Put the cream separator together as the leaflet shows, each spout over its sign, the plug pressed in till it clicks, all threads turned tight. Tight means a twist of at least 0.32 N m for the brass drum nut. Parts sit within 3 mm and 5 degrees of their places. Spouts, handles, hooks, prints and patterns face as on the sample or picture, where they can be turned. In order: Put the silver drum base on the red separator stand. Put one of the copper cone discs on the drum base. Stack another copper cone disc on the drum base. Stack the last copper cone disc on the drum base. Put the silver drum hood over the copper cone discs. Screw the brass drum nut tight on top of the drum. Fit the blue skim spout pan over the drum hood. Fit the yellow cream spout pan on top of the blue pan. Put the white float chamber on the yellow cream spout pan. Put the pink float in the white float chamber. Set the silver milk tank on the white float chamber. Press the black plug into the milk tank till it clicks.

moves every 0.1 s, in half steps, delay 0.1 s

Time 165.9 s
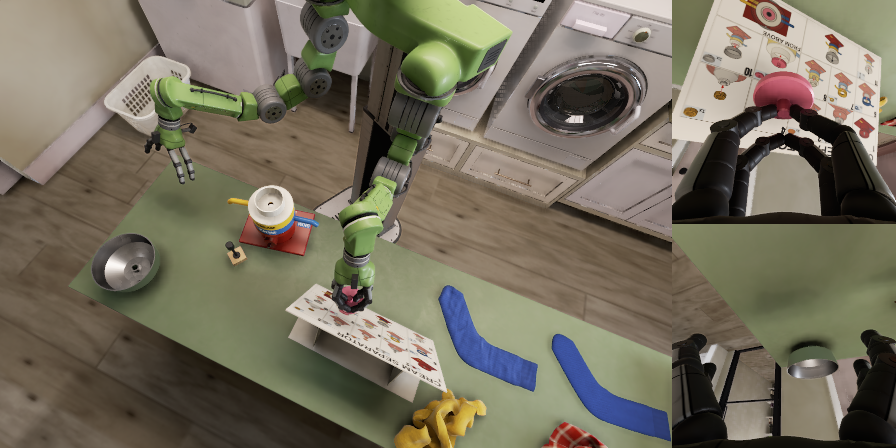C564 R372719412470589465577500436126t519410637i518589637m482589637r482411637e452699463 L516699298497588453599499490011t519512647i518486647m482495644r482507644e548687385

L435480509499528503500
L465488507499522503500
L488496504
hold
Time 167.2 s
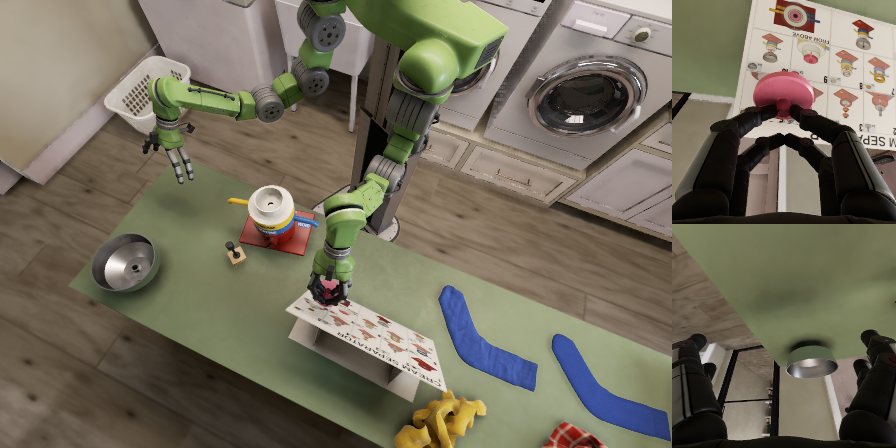C564 R370719411471589464578501438126t519410637i518589637m482589637r482411637e449699465 L504695302487588455596500473011t519512647i518486647m482495644r482507644e542685385

B503468522
B504463525
B505459527
B505454530
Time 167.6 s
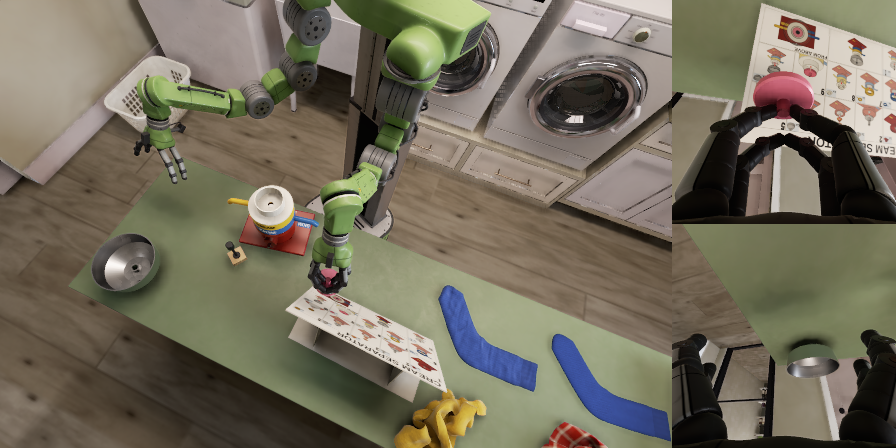C564 R364719410473589462582500443126t519410637i518589637m482589637r482411637e440699469 L504695309490588454598500479011t519512647i518486647m482495644r482507644e537685395

B505451533
B506447536
B507444538
B507440539
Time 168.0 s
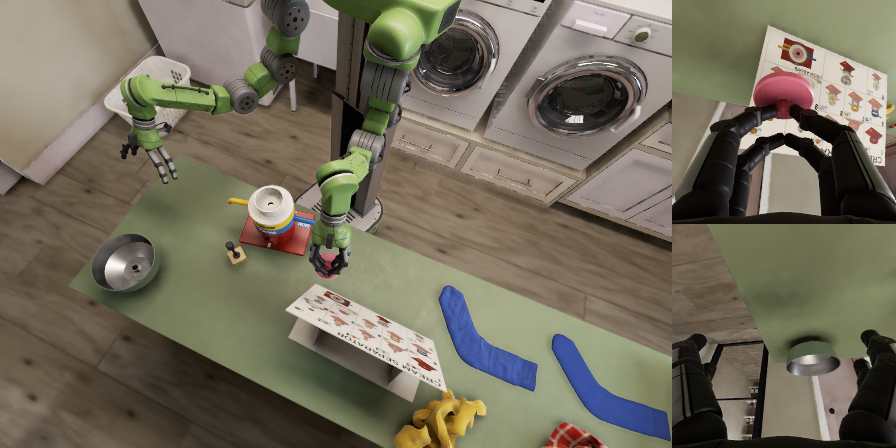C564 R355719408477589460587500451126t519410637i518589637m482589637r482411637e425699473 L504695321495588453599500489011t519512647i518486647m482495644r482507644e529685409

B508438541
B508435543
B509434545
B508432546
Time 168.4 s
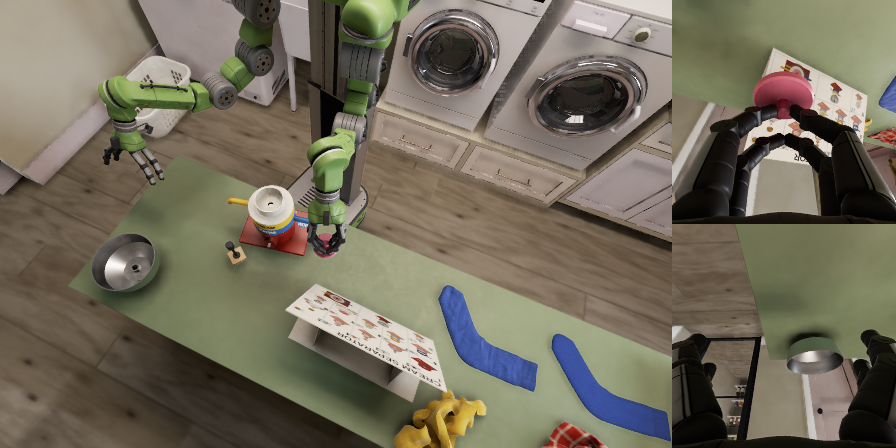C564 R344719404482589458592500462126t519410637i518589637m482589637r482411637e405699477 L502695336501588453600500501011t519512647i518486647m482495644r482507644e516685426

B509431546
B509430547
B509430547
B509429547
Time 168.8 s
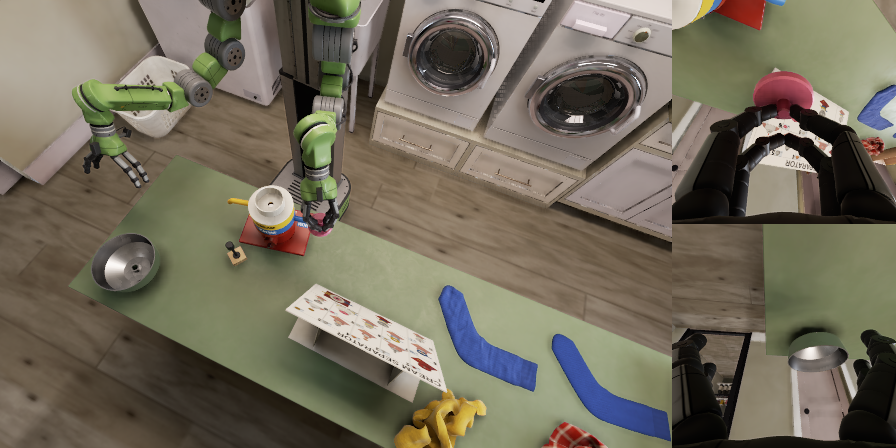C564 R332719398488589456597500475126t519410637i518589637m482589637r482411637e383699479 L498695352507588453599500515011t519512647i518486647m482495644r482507644e500685443

B509430547
B509430547
B509432546
B508433544
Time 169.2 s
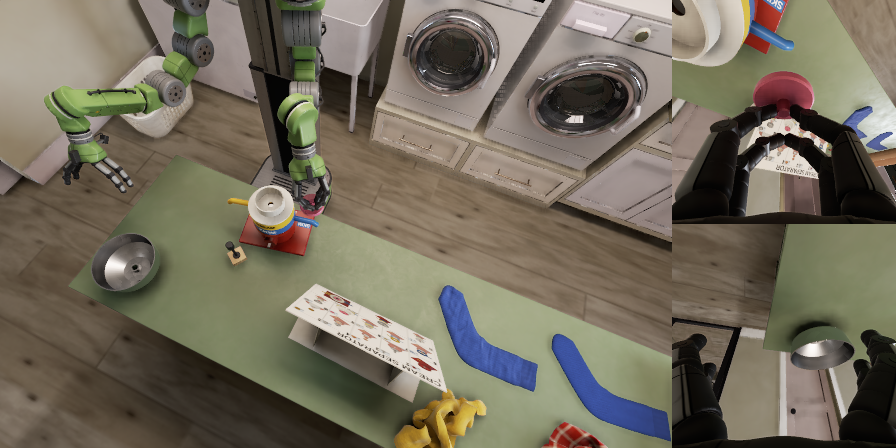C564 R321719390494589454599500488126t519410637i518589637m482589637r482411637e360699477 L492695368513588455596500528011t519512647i518486647m482495644r482507644e481685458

B508435543
B508437542
B508440541
B507442539
